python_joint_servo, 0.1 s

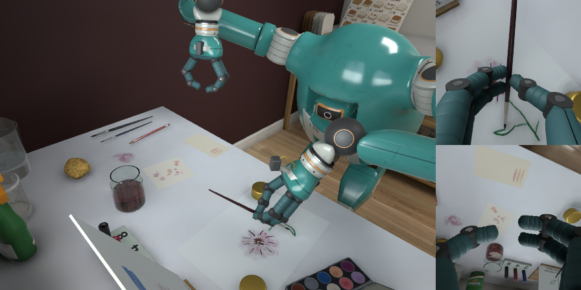R joints 126 85 -63 116 109 -98 -51, 464 -223 211, 12 5 -99, -42 91 0, 22, tips 0 -20 130, 12 19 130, -12 19 131. L joints 97 71 -60 118 -114 62 -52, 576 102 60, 47 -36 -80, -60 -80 0, 2, tips 0 10 145, 12 -9 146, -12 -9 146. Torso joints 314. Base. Camera 966 380 536, -57 -62 -54, -74 67 1
right.servo_j([2.200, 1.487, -1.104, 2.031, 1.905, -1.713, -0.892])
right.gripper.move(0.022)
right.move_thumb(0.000, -0.020, 0.130)
right.move_index(0.012, 0.019, 0.130)
right.move_middle(-0.012, 0.019, 0.131)
left.servo_j([1.692, 1.231, -1.049, 2.066, -1.989, 1.074, -0.907])
left.gripper.move(0.002)
left.move_thumb(0.000, 0.010, 0.145)
left.move_index(0.012, -0.009, 0.146)
left.move_middle(-0.012, -0.009, 0.146)
torso.move(0.314)
base.move(0.000, 0.000, 0.000)

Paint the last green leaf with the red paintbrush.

right.servo_j([2.199, 1.488, -1.104, 2.031, 1.905, -1.712, -0.893])
left.servo_j([1.703, 1.199, -1.053, 2.075, -2.014, 1.100, -0.868])
left.gripper.move(0.000)
left.move_thumb(0.000, -0.004, 0.139)
left.move_index(0.012, 0.004, 0.141)
left.move_middle(-0.012, 0.001, 0.142)
